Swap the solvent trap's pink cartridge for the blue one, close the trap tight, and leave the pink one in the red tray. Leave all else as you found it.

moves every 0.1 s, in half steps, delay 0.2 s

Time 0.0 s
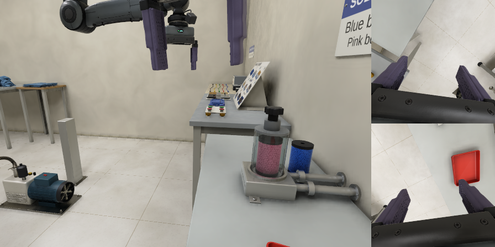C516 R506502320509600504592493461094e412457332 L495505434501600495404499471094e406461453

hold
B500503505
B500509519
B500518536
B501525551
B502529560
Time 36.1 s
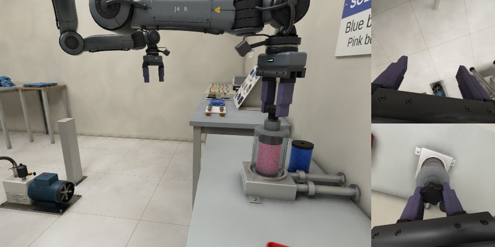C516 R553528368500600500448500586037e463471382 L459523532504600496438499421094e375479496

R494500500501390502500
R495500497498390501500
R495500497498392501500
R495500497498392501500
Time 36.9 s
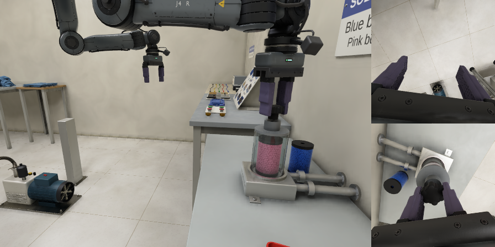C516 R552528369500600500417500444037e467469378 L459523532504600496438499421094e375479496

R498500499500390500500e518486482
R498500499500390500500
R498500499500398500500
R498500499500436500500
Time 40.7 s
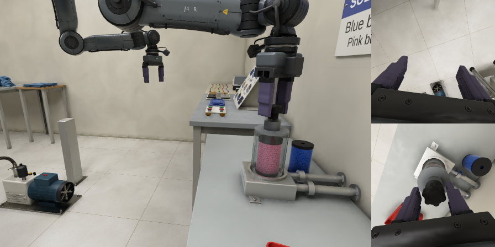C516 R552528368500600500593500536049e469468384 L459523532504600496438499421094e375479496

R500500500498596501471
R500500500498560501500
R500500500500522500500
hold
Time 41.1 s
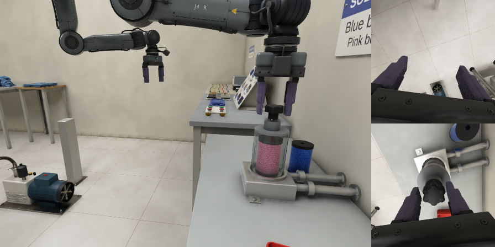C516 R552528368500600500593500463049e474465387 L458523532504600496438499421094e375479496

hold
hold
R496500501501492502500
R496500501501452502500
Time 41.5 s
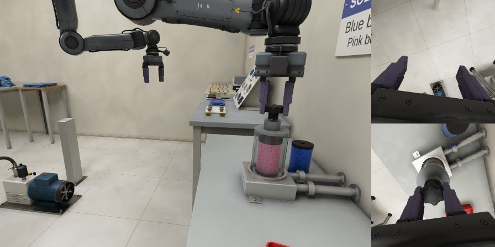C516 R552528368500600500591500459037e474465387 L459523532504600496438499421094e375479496

R496498501501410502500
R496498501501392502500
R496496501501388502500
R496496501501386502500
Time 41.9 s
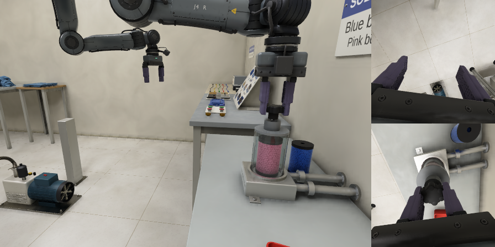C516 R552528368500600500600500502037e470468385 L459523532504600496438499421094e375479496

R496494501501386502500
R494494502501386502500
R494494502501388502500
R494492502501388502500
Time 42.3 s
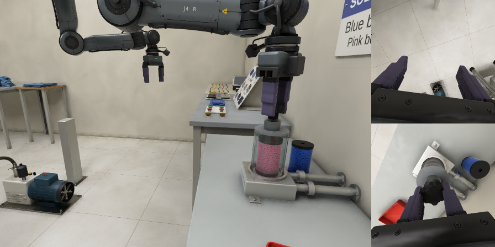C516 R553528368500600500565500576037e465470383 L459523532504600496438499421094e375479496

R494492502499386502500
R494492502499386502500
R494492500501386502500
R494492500499386502500
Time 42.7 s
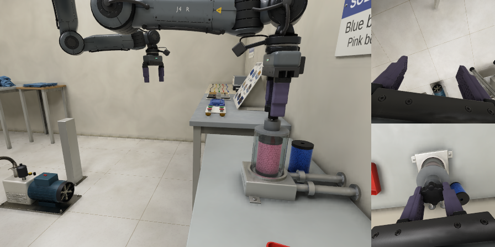C516 R553528368500600500488500599037e463471382 L459523532504600496438499421094e375479496

R496492499499386502500
R496492499499388502500
R496492499498388501500
R496492499498386501500
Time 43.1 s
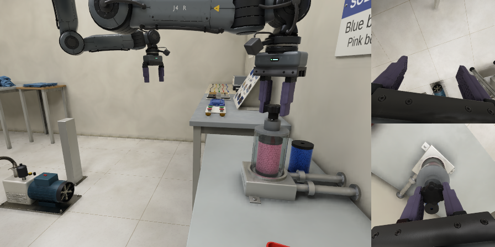C516 R552528368500600500418500557037e463471381 L459523532504600496438499421094e375479496

R496492499498386501500
R496492499501386502500
R496492499501388502500
R498492499500386500500
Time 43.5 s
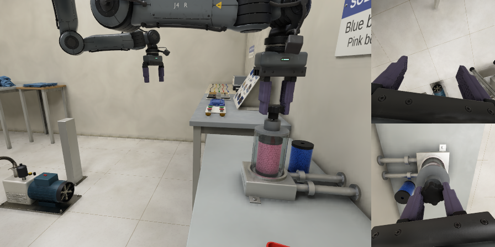C516 R552528368500600500403500478037e466469379 L459523532504600496438499421094e375479496

R498492499500386500500e516490491
R498492499500386500500
R498496501500396500500
R498500501501436502500
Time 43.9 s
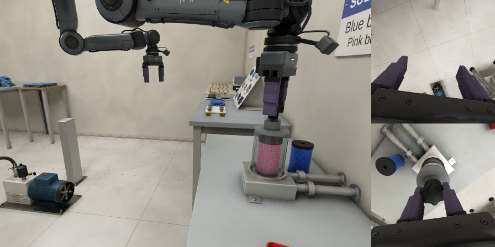C516 R552527368500600500452500412037e469467377 L458523532504600496438499421094e375479496

R498500501501478502500
R498500501500496500500
hold
hold
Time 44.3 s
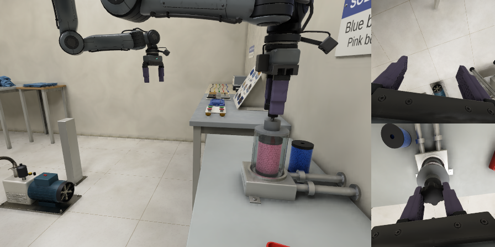C516 R552527368500600500490500401037e471466375 L459523532504600496438499421094e375479496

R500488500501492502500
R498476499501484502500
R494472494500480500500e502502529
R488474487500476500500e497506530
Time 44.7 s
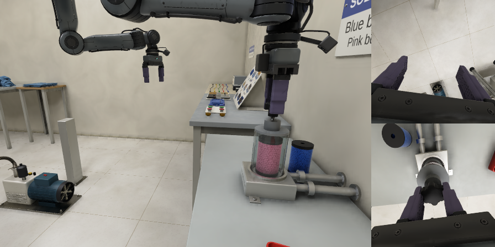C516 R552525368499600500495500400037e473465377 L458523532504600496438499421094e375479496

R476488476500470500500e489510520
R469506468500466500500e480512504
R464520463498464501500e472516492
R466526464500462500500e474514483 L500500500
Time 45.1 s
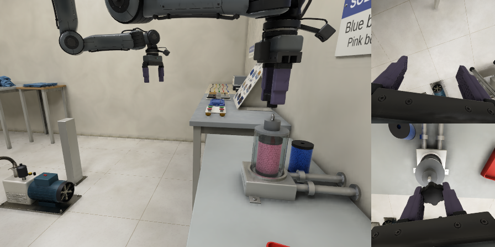C516 R548522364500600500515500401037e470467381 L459523532504600496438499421094e375479496

R468530464500462500500e477510473
R469532466500462500500e475508466
R469536468500462500500e475506458
R472538469500462500500e474502447
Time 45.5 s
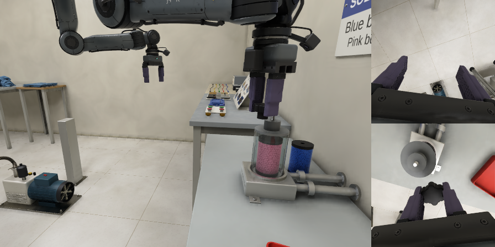C516 R541528356500600500542500409037e464470375 L458523532504600496438499421094e375479496

R474540470500462500500e472498442
R475540472500462500500e472492435
R477542473500462500500e476482420
R480544475502462499500e484466405
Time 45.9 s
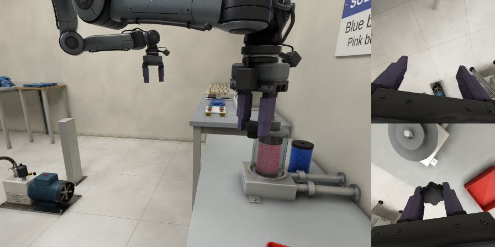C516 R535536350500600499567500426037e458469362 L459523532504600496438499421094e375479496

R480546477502462499500e494452397
R480548481502462499500e506440404
R481548485502464499500e521434418
R483548486502464499500e536432439
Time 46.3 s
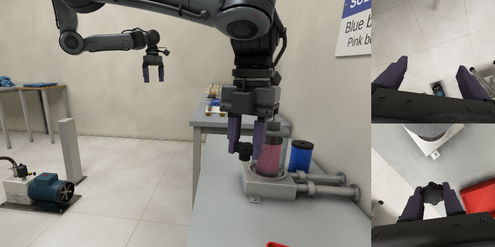C516 R530546345500600499586500449037e457460342 L458523532504600496438499421094e375479496

R485546486500466500500e544440459
R490544488500468500500e548450479
R491544492502470499500e549462496
R492542494502470499500e548470508
